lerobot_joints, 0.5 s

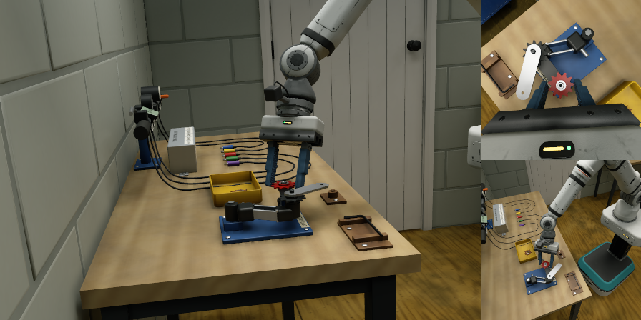R joints 6 40 97 39 30 102, 697 -2 70, 34 27 -90, 64 -77 0, 49. Torso joints 489. Camera 1099 828 352, -35 -91 -25, -93 37 -7
{"j1.pos": 6.4, "j2.pos": 40.4, "j3.pos": 97.2, "j4.pos": 39.0, "j5.pos": 29.5, "j6.pos": 101.7, "grip.pos": 44, "t1.pos": 488.9}

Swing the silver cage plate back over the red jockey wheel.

{"j1.pos": 6.3, "j2.pos": 39.6, "j3.pos": 97.3, "j4.pos": 37.9, "j5.pos": 29.9, "j6.pos": 101.8, "grip.pos": 35, "t1.pos": 488.9}
